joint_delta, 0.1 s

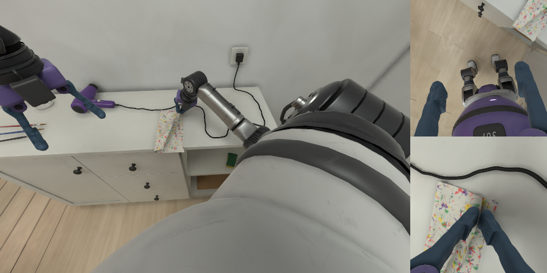R joints 16 27 2 96 30 -83 50, 553 -402 838, 49 5 -87, -64 -65 -40, 1. L joints 99 5 -81 85 -82 100 -99, 444 -37 1100, 0 0 -100, 0 -100 0, 100. Torso joints 256. Camera 90 -57 1339, 41 -47 -78, -75 -66 0

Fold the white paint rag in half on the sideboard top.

R500500500500500500500499
